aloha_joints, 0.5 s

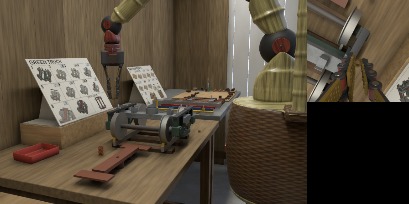R joints -5 21 27 80 0 51 -116, 659 54 207, 0 0 -100, 86 51 1, 11. Torso joints 259. Base. Camera 62 1103 364, 37 -92 -16, -93 -37 -1
[-0.082, 0.373, 0.475, 1.401, 0.004, 0.883, -2.030, 0.08, 0.259, 0.000, 0.000, 0.000]

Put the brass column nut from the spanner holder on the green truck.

[-0.057, 0.353, 0.499, 1.439, -0.004, 0.840, -2.259, 0.05, 0.259, 0.000, 0.000, 0.000]
